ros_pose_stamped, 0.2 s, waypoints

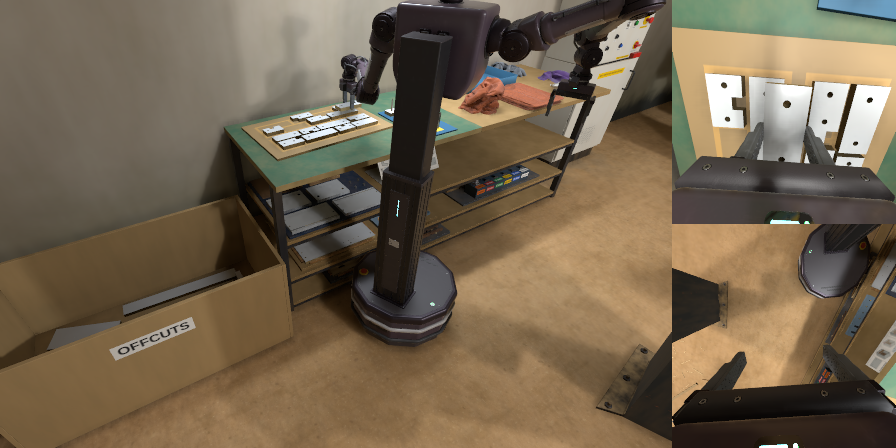R 302 -412 1092, 0 0 -100, 0 100 0, 110. L 348 574 919, 0 0 -100, -39 -92 0, 54. Base. Camera -1300 -498 1635, 65 46 -61, 57 -82 0
right_pose: {position: {x: 0.3018, y: -0.4120, z: 1.0921}, orientation: {x: 0.000, y: -1.000, z: 0.000, w: 0.002}}
right_gripper: {position: 0.1100}
left_pose: {position: {x: 0.3480, y: 0.5741, z: 0.9186}, orientation: {x: -0.980, y: 0.198, z: 0.001, w: 0.001}}
left_gripper: {position: 0.0540}
base: {forward: 0.0000, left: 0.0000, turn_left: 0.000}

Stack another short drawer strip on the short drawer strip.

right_pose: {position: {x: 0.3016, y: -0.4121, z: 1.0921}, orientation: {x: 0.000, y: -1.000, z: 0.000, w: 0.001}}
left_pose: {position: {x: 0.3876, y: 0.5434, z: 0.9334}, orientation: {x: -0.980, y: 0.198, z: -0.001, w: 0.000}}
left_gripper: {position: 0.0443}
base: {forward: -0.0002, left: 0.0000, turn_left: 0.000}
